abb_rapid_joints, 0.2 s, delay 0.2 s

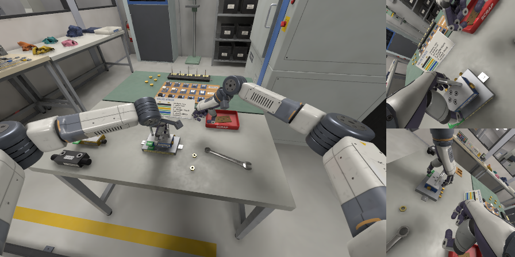R joints 80 30 -78 73 98 -62 -32, 645 -76 94, 0 0 -100, 35 94 0, 16, tips 17 26 106, 17 69 107, 6 44 74, -10 40 66, -21 39 60. L joints 83 36 -90 101 53 -76 50, 592 125 62, -4 23 -97, -96 27 11, 70, tips 15 -4 125, 21 -89 126, 4 -90 126, -12 -90 122, -27 -92 108. Torso joints 557. Base. Head -2 43. Camera 133 -3 534, 73 -3 -68, -4 -100 0
T_ROB_R: MoveAbsJ [80.2,29.8,-77.9,72.9,98.1,-61.8,-31.8], vmax, fine, tool0;
T_ROB_R: g_MoveTo 15.7;
T_ROB_R: Set_thumb [17.0,25.5,106.2];
T_ROB_R: Set_index [17.0,68.7,107.5];
T_ROB_R: Set_middle [6.2,43.6,74.0];
T_ROB_R: Set_ring [-9.9,40.3,65.9];
T_ROB_R: Set_little [-21.3,39.1,59.6];
T_ROB_L: MoveAbsJ [83.2,35.6,-89.9,101.4,52.5,-76.1,50.4], vmax, fine, tool0;
T_ROB_L: g_MoveTo 70.4;
T_ROB_L: Set_thumb [15.1,-3.9,124.7];
T_ROB_L: Set_index [21.2,-89.2,125.8];
T_ROB_L: Set_middle [4.1,-89.5,125.5];
T_ROB_L: Set_ring [-12.4,-90.1,121.6];
T_ROB_L: Set_little [-27.3,-91.7,108.3];
Set_torso [556.7];
Set_base [0.0,0.0,0.0];
Set_head [-2.5,42.9];

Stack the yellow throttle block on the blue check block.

T_ROB_R: MoveAbsJ [80.2,29.8,-78.0,73.0,98.1,-61.8,-31.7], vmax, fine, tool0;
T_ROB_R: Set_thumb [17.0,25.3,106.3];
T_ROB_R: Set_index [16.7,68.1,107.4];
T_ROB_R: Set_middle [6.2,43.7,73.6];
T_ROB_R: Set_ring [-10.0,40.0,65.2];
T_ROB_R: Set_little [-21.0,39.1,58.9];
T_ROB_L: MoveAbsJ [89.5,36.6,-86.0,102.3,59.7,-81.6,46.6], vmax, fine, tool0;
T_ROB_L: g_MoveTo 71.0;
T_ROB_L: Set_thumb [15.2,-3.5,124.7];
T_ROB_L: Set_index [21.2,-89.4,125.7];
T_ROB_L: Set_middle [4.2,-89.7,125.5];
T_ROB_L: Set_ring [-12.3,-89.8,121.6];
T_ROB_L: Set_little [-27.2,-91.9,108.3];
Set_torso [555.6];
Set_base [0.0,0.1,0.0];
